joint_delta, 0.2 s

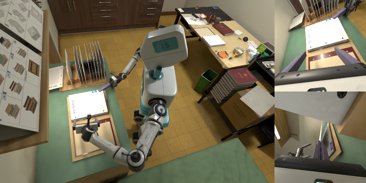R joints 32 58 -76 114 -92 -22 46, 483 -77 65, 70 72 -4, 5 -11 -99, 2. L joints 105 69 -115 101 -53 44 -63, 522 235 122, 32 -63 -71, -94 -30 -16, 128. Torso joints 375. Base. Camera 252 689 1151, -7 -59 -80, -99 -4 12

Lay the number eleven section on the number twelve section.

R505500496501509503480499 L499500500500500500499500 B500500500
